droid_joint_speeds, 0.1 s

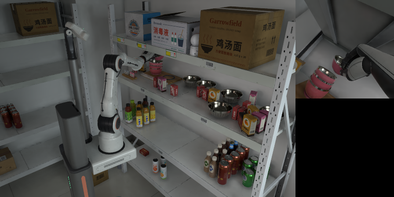R joints -42 13 99 42 -38 -20, 697 485 196, 77 35 -52, 47 23 85, 4, tips 22 53 177, 34 79 178, 9 78 178, -14 60 79, -31 59 72. Torso joints 590. Camera -386 -1224 768, 46 78 -43, 85 -52 -3

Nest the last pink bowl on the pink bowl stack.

[-0.28, 0.29, -0.63, 1.62, 0.12, -1.58, 1.00, 0.000, 0.000, 0.000, 0.000, 0.000, 0.000, 0.000, 0.000, 0.000, 0.000, 0.000, 0.000, 0.000, 0.000, 0.000, 0.000]
